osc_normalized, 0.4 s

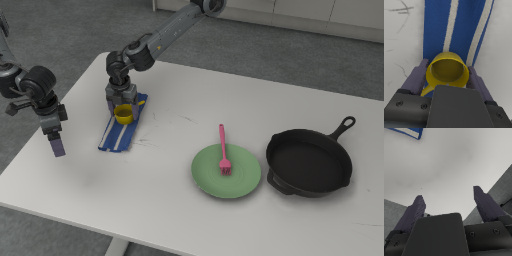R 261 -134 142, 0 0 -100, 100 1 0, 94. L 97 93 36, 0 0 -100, -52 -85 0, 72. Base. Camera 1113 -48 952, -66 26 -70, 35 94 2

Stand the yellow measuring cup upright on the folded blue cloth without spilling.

[0.000, 0.000, 0.000, 0.000, 0.000, 0.000, -1.00, 0.003, -0.001, -0.015, 0.000, 0.000, 0.000, -0.48, 0.000, 0.000, 0.000]
